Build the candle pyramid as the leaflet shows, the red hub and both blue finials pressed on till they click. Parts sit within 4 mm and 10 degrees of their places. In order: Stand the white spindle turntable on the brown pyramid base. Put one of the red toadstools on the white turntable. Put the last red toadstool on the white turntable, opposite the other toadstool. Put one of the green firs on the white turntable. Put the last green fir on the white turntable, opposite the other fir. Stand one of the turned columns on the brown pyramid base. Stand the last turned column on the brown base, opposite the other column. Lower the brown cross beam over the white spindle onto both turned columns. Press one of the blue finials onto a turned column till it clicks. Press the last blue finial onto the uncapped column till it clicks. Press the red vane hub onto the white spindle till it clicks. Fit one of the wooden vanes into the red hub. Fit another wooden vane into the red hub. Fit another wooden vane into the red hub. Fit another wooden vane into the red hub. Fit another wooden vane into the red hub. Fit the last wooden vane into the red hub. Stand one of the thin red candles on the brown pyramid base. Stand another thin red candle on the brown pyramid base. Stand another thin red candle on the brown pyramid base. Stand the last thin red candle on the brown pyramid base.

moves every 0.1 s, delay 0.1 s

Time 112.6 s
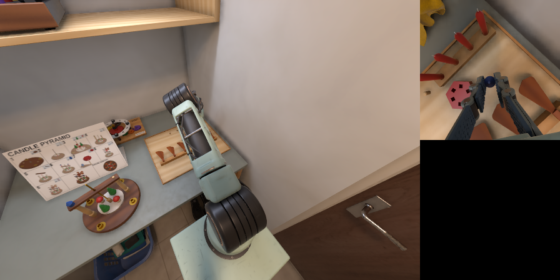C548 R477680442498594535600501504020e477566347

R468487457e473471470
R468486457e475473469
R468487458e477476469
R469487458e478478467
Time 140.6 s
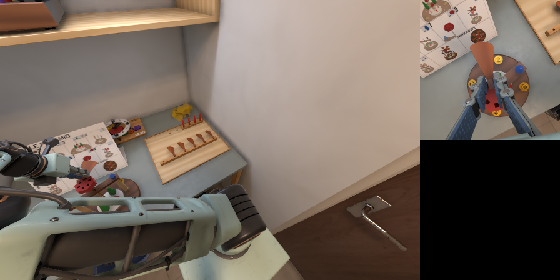C548 R371630315488593535595501531016e449534247

hold
R500495500
R500487500
R500477500
R500470500
R500472499
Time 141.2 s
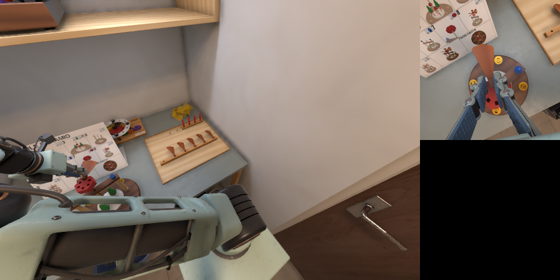C548 R371623315488593535595501531016e452531247

R500481500
hold
R500503500
R500506500
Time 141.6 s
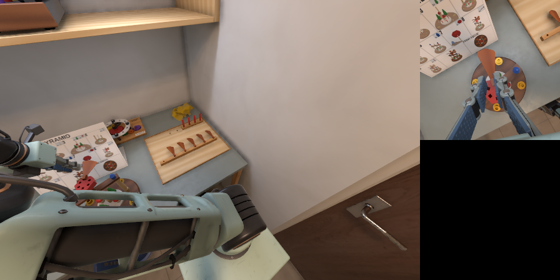C548 R371616315488593535595501531016e453529248

hold
hold
hold
B500502500
